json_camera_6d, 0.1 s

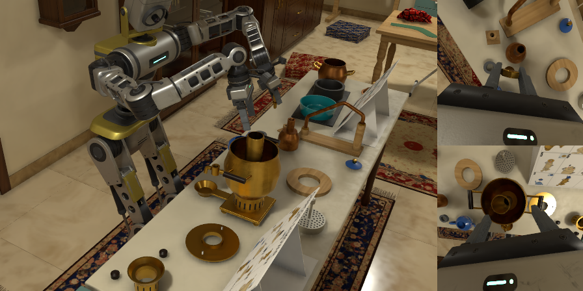R 93 -80 1460, 23 86 46, -20 50 -84, 85. L 232 -188 1927, 36 70 62, 36 51 -79, 35. Base. Camera 1056, 5 -85 -52
{"right": {"position": [0.093, -0.080, 1.460], "rotation": [0.952, -0.101, -0.291, -0.204, 0.501, -0.841], "gripper": 0.085}, "left": {"position": [0.232, -0.188, 1.927], "rotation": [0.863, -0.501, 0.067, 0.356, 0.507, -0.785], "gripper": 0.035}, "base": [0.000, 0.000, 0.000]}

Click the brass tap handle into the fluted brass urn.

{"right": {"position": [0.108, -0.068, 1.490], "rotation": [0.966, -0.100, -0.240, -0.157, 0.509, -0.846], "gripper": 0.085}, "left": {"position": [0.202, -0.165, 1.887], "rotation": [0.896, -0.443, -0.016, 0.244, 0.521, -0.818], "gripper": 0.000}, "base": [0.000, 0.000, 0.000]}
